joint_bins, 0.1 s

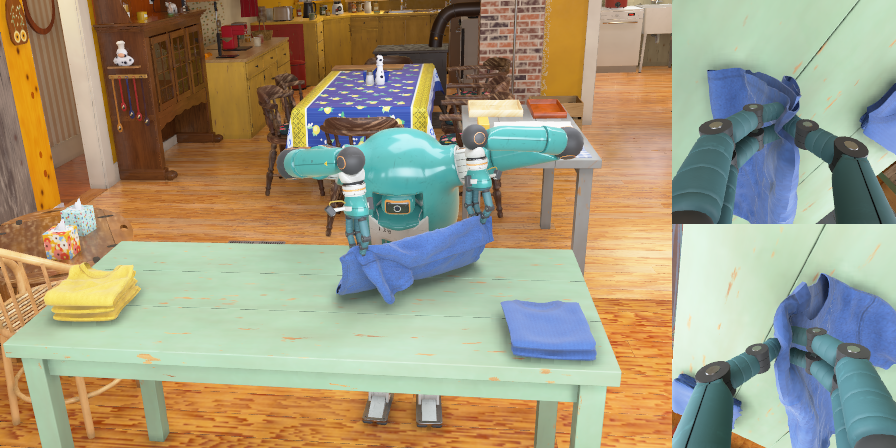R joints 132 43 -74 62 97 -93 -161, 649 -55 951, 14 10 -99, -85 -51 -17, 2, tips 0 -10 143, 12 9 145, -12 9 145. L joints 131 92 -71 130 -70 100 105, 405 258 950, 11 10 -99, 80 59 15, 0, tips 0 6 143, 12 -8 144, -12 -7 144. Torso joints 324. Base. Camera 2314 183 1661, -92 -17 -35, -16 99 -4

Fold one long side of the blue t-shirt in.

130 132 130 131 128 127 131 0 128 128 128 128 128 128 128 128 128 131 125 131 122 127 133 120 0 128 128 128 128 128 128 128 128 128 128 128 128 128
